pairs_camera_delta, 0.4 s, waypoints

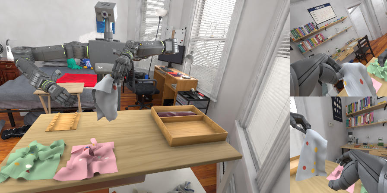R -337 15 694, 70 56 44, 46 12 -88, 51, tips 13 8 104, 18 71 105, 3 72 105, -10 72 102, -23 73 92. L -143 -93 676, -33 94 -1, -2 0 100, 0, tips 14 -36 103, 17 -49 106, 5 -46 105, -11 -41 103, -23 -42 92. Base. Camera 499, 8 -93 -37

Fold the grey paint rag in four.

R: position x=+28 y=+27 z=-12 rotation rx=+6.6 ry=-5.0 rz=-3.7 grip=-14 thumb thumb_x=+0 thumb_y=+6 thumb_z=+0 index index_x=+0 index_y=-5 index_z=+0 middle middle_x=+0 middle_y=-7 middle_z=+0 ring ring_x=+0 ring_y=-9 ring_z=+0 little little_x=+0 little_y=-8 little_z=+0 | L: position x=+0 y=+0 z=+0 thumb thumb_x=+4 thumb_y=-34 thumb_z=-22 index index_x=-1 index_y=+24 index_z=-12 middle middle_x=+0 middle_y=+11 middle_z=-6 ring ring_x=+0 ring_y=+0 ring_z=+0 little little_x=+0 little_y=+0 little_z=+0 | base forward=+0 left=+0 turn_left=+0.0
